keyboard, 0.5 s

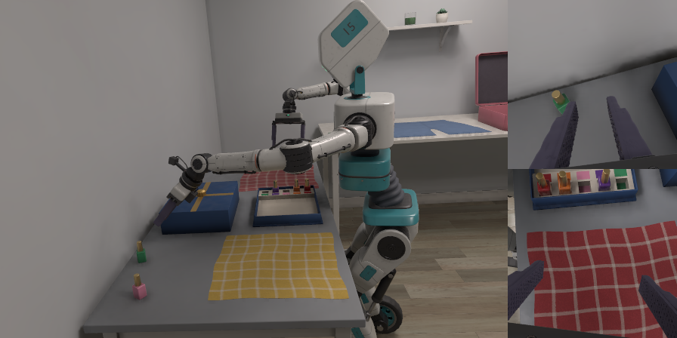R 128 471 1854, -13 92 -37, -95 0 32, 128. L -354 521 1202, -66 74 13, 20 0 98, 40. Base. Camera 648, -2 29 96, 100 8 0

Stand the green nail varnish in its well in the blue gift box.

L> a40 f2 s36 q7
